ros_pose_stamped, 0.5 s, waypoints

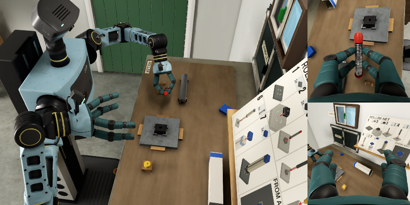R 352 -298 445, 85 49 -19, 51 -85 12, 112, tips 19 -66 131, 19 66 131, -19 66 131, -19 -66 131. L 428 157 117, 24 -55 -80, -97 -15 -19, 12, tips 19 14 131, 19 -14 131, -19 -14 131, -19 14 131. Base. Camera 508 -774 993, -10 69 -71, 99 14 -1
right_pose: {position: {x: 0.3518, y: -0.2979, z: 0.4449}, orientation: {x: -0.732, y: -0.243, z: -0.624, w: 0.124}}
right_gripper: {position: 0.1117}
right_thumb: {thumb_x: 0.0186, thumb_y: -0.0659, thumb_z: 0.1312}
right_index: {index_x: 0.0186, index_y: 0.0657, index_z: 0.1312}
right_middle: {middle_x: -0.0186, middle_y: 0.0657, middle_z: 0.1312}
right_ring: {ring_x: -0.0186, ring_y: -0.0657, ring_z: 0.1312}
left_pose: {position: {x: 0.4278, y: 0.1571, z: 0.1167}, orientation: {x: 0.699, y: -0.640, z: 0.291, w: 0.128}}
left_gripper: {position: 0.0117}
left_thumb: {thumb_x: 0.0186, thumb_y: 0.0135, thumb_z: 0.1308}
left_index: {index_x: 0.0186, index_y: -0.0144, index_z: 0.1307}
left_middle: {middle_x: -0.0186, middle_y: -0.0140, middle_z: 0.1307}
left_ring: {ring_x: -0.0186, ring_y: 0.0140, ring_z: 0.1306}
base: {forward: 0.0000, left: 0.0000, turn_left: 0.000}

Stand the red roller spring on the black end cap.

right_pose: {position: {x: 0.3517, y: -0.2981, z: 0.4449}, orientation: {x: -0.732, y: -0.243, z: -0.624, w: 0.124}}
left_pose: {position: {x: 0.4316, y: 0.0499, z: 0.1358}, orientation: {x: 0.621, y: -0.518, z: 0.483, w: 0.335}}
left_gripper: {position: 0.0000}
left_thumb: {thumb_x: 0.0186, thumb_y: -0.0013, thumb_z: 0.1244}
left_index: {index_x: 0.0186, index_y: 0.0070, index_z: 0.1203}
left_middle: {middle_x: -0.0186, middle_y: 0.0064, middle_z: 0.1205}
left_ring: {ring_x: -0.0186, ring_y: -0.0070, ring_z: 0.1204}
